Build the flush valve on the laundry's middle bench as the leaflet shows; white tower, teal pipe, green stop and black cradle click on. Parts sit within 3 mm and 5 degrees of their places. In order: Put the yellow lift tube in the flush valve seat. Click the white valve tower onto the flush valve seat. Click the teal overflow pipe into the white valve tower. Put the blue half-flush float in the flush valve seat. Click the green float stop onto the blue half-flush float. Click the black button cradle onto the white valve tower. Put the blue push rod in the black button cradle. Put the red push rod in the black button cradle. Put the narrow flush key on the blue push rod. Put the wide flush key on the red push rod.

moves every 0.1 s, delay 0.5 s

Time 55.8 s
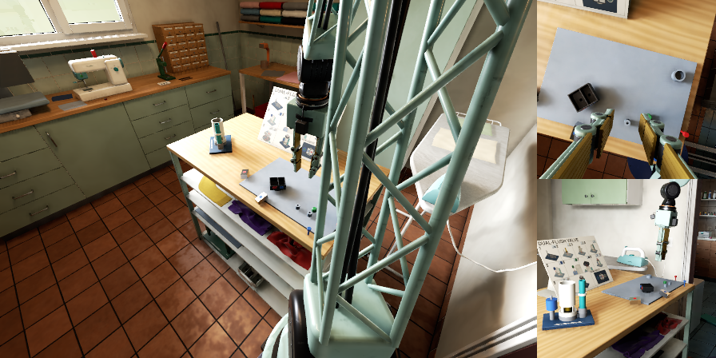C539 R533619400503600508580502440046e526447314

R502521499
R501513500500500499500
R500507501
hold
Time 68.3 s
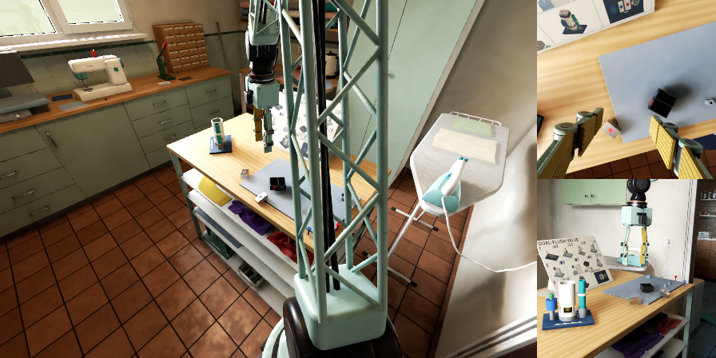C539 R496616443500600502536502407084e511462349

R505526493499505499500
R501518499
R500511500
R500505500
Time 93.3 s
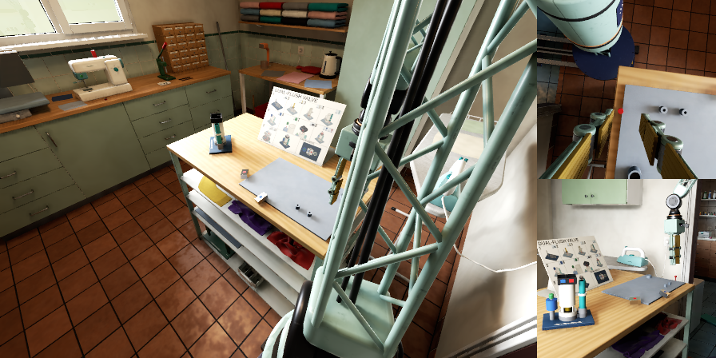C539 R559629372491599494428497569048e541448314

R500501500501500499500
hold
hold
R500508500500500500480
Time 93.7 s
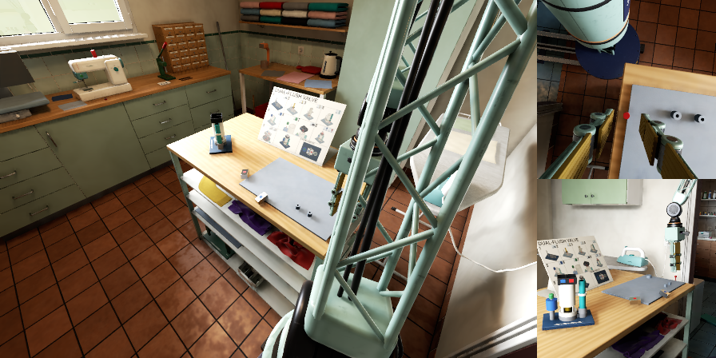C539 R561640370493600493426500567048e546452324

R500515499
R500518500
R499514498
R499510499
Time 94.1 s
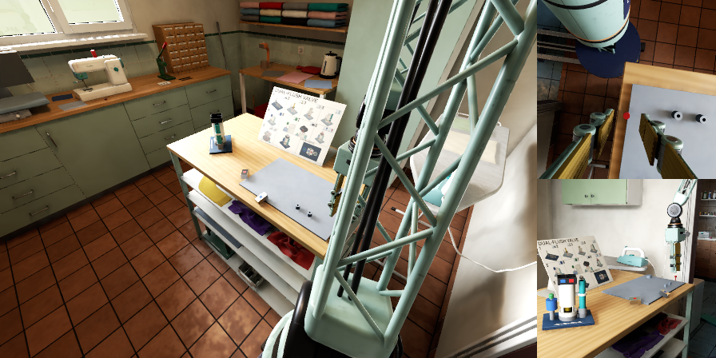C539 R561641370494600494426500567048e546452324

R499506499
hold
hold
R500500500
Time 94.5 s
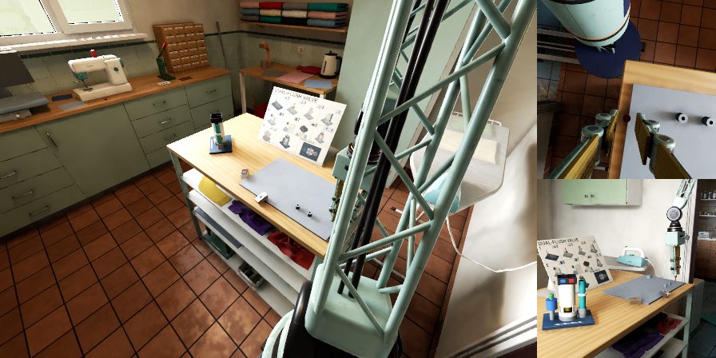C539 R561647370494600493426500567028e548454330

hold
R500500500500500500472
hold
hold
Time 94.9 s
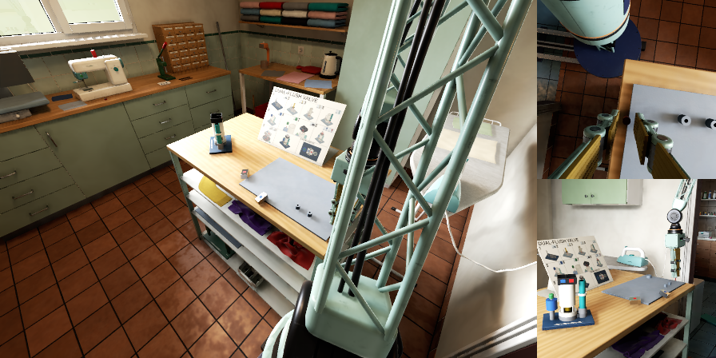C539 R561649369494600494426500567028e549456333

hold
hold
hold
R500498500
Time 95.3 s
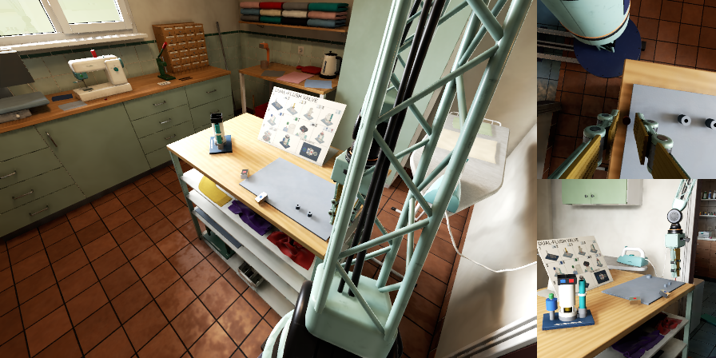C539 R561649369494600494426500567028e549456333

R500490500
R500479500
R499466502
R496458505499501500500
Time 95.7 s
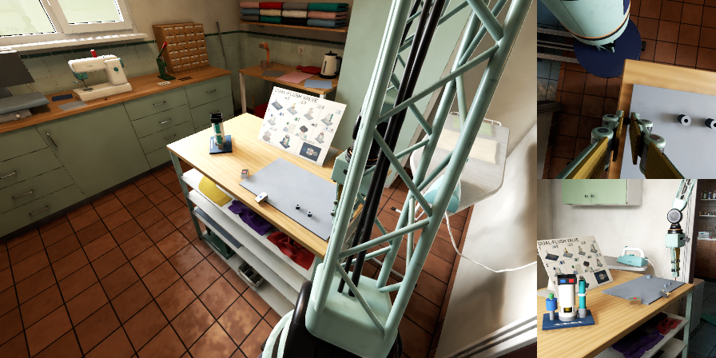C539 R561649369494600494426500567012e549456333

R489454512499502500500
R483455520499502501500
R477458526499502501500
R473463531499502502500
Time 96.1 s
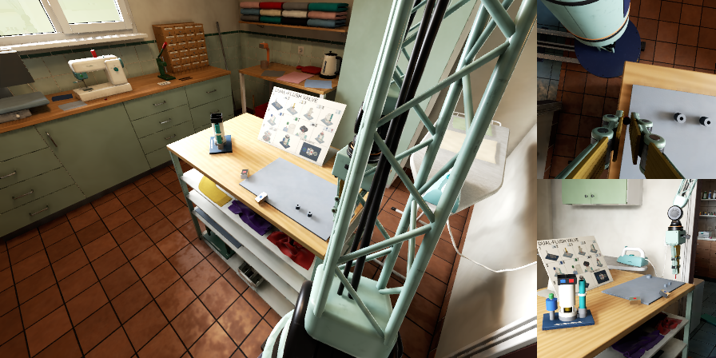C539 R561644369494600494426500567012e547453328

R469469535500503502500
R467473537500503502500
R465477538500503503500
R465479539501503503500
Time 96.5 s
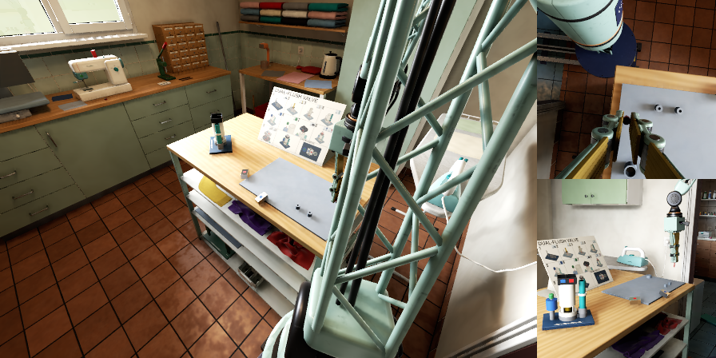C539 R556623376495600494428501569012e538447311

R465482540501503503500
R464484540501503502500
R463486542501503502500
R463487541501503502500
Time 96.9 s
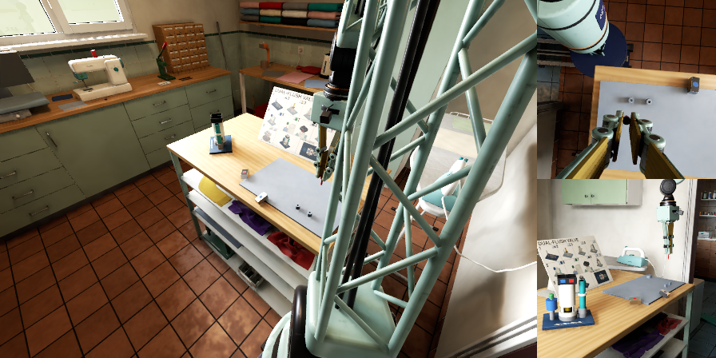C539 R543610390496600493431502572012e532446309

R463489542501503502500
R462490542501503503500
R462492542502503502500
R463493542502503502500
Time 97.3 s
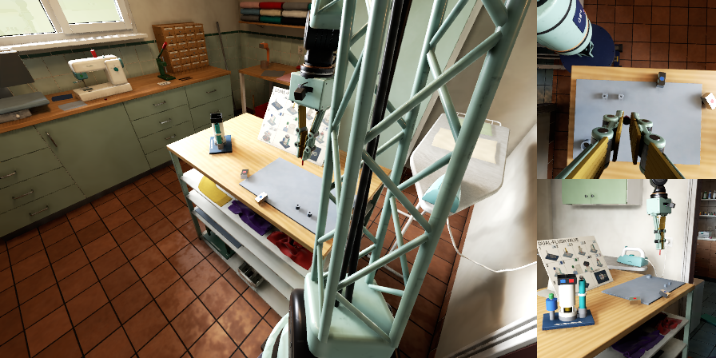C539 R528602407496600493434502575012e528448316

R462494543502503502500
R462495542501503502500
R461495542501504502500
R462496543
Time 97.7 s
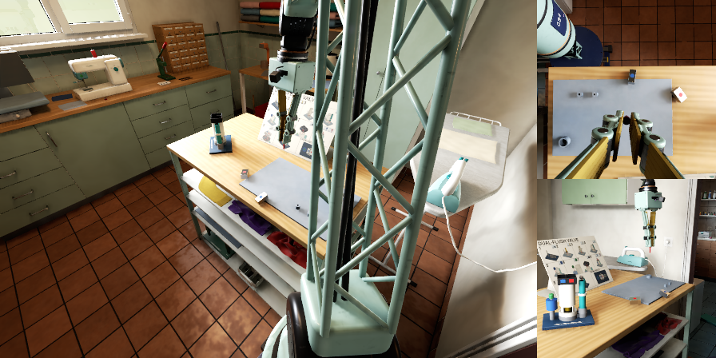C539 R512596424495600493437502578012e523452327

R462498543502503502500
R462499543502503501500
R461499543502503501500
R461500542501503501500
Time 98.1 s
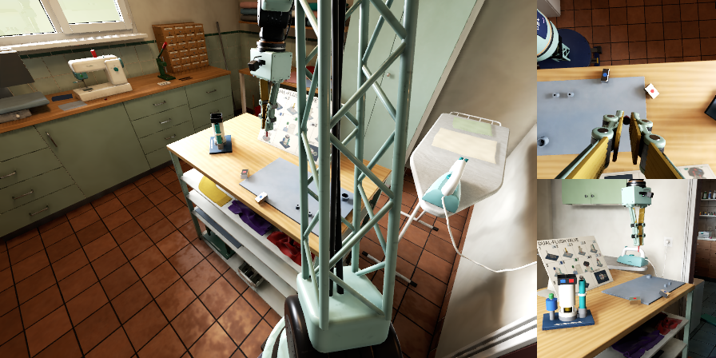C539 R497593442494600493441502581012e517457340

R462501542502504502500
R462502543502504502500
R461503543502503502500
R461505543502503501500
